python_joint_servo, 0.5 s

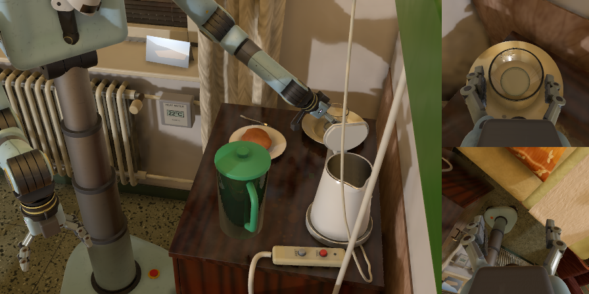R joints 29 0 85 0 -115 0, 516 -241 242, 0 0 -100, 0 -100 0, 104. L joints 1 38 51 -14 -43 90, 319 757 55, 16 73 -67, 98 -21 0, 104. Torso joints 706. Camera 1264 -321 1075, -65 42 -64, 55 83 -1
right.servo_j([0.511, 0.000, 1.491, -0.001, -2.001, 0.000])
right.gripper.move(0.104)
left.servo_j([0.011, 0.662, 0.892, -0.244, -0.754, 1.569])
left.gripper.move(0.104)
torso.move(0.706)

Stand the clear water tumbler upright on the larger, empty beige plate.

left.servo_j([-0.266, 0.779, 1.437, -0.108, -1.105, 1.645])
left.gripper.move(0.103)
